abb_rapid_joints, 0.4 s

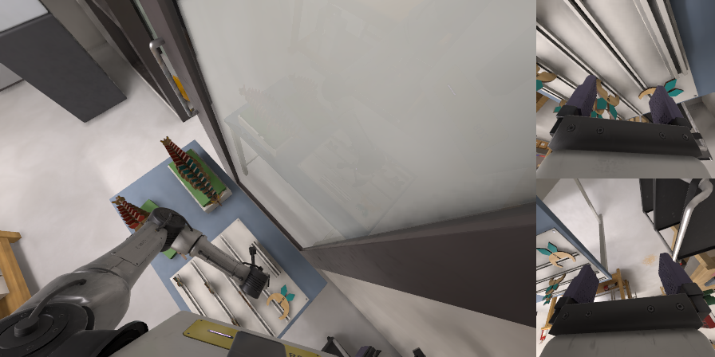R joints -66 21 19 133 -149 87 -139, -23 -370 244, -30 7 -95, -62 -77 14, 94. L joints 30 20 -113 105 25 -77 -64, 116 44 117, -6 3 -100, 16 -99 -4, 82. Torso joints 742. Camera 215 13 980, 36 9 -93, 24 -97 0
T_ROB_R: MoveAbsJ [-66.4,20.6,18.5,132.9,-148.6,87.3,-139.4], vmax, fine, tool0;
T_ROB_R: g_MoveTo 94.0;
T_ROB_L: MoveAbsJ [30.0,20.1,-112.9,105.3,24.8,-76.9,-64.2], vmax, fine, tool0;
T_ROB_L: g_MoveTo 82.4;
Set_torso [742.4];

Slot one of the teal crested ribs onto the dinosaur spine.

T_ROB_R: MoveAbsJ [-66.4,20.6,18.5,132.9,-148.5,87.2,-139.4], vmax, fine, tool0;
T_ROB_L: MoveAbsJ [29.9,8.0,-117.6,95.1,25.6,-74.9,-75.8], vmax, fine, tool0;
